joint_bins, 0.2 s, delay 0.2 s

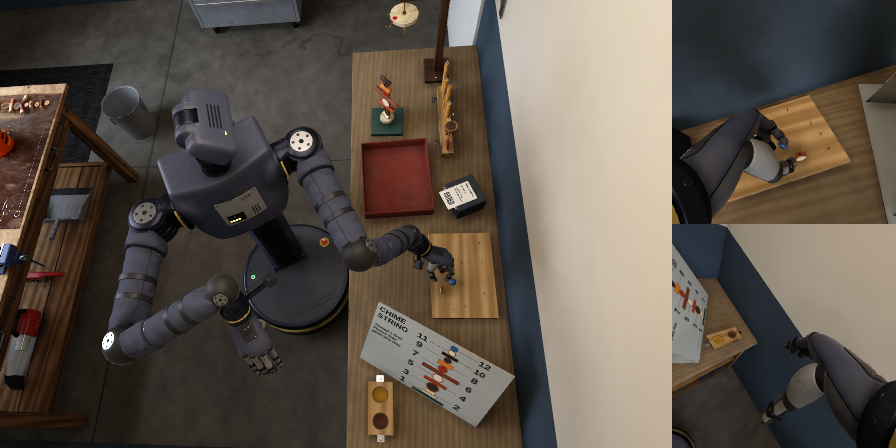R joints 93 31 -68 116 -115 105 -104, 497 -74 1263, 0 0 -100, 100 0 0, 96, tips 15 -12 123, 21 106 124, 4 106 125, -13 107 122, -28 104 102. L joints 87 -1 143 103 -5 -49 -86, 466 471 873, 38 -17 -91, -40 -92 0, 11, tips 15 -28 124, 16 -66 126, 6 -43 74, -10 -40 66, -21 -39 60. Torso joints 822. Camera 783 125 2424, -39 7 -92, 43 90 -12

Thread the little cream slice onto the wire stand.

128 128 128 128 128 128 128 255 128 128 128 128 128 128 128 128 128 128 128 128 128 128 128 127 128 128 127 129 129 128 30 128 128 128 128 128 128 128 128 128 128 128 128 128 128 128 128
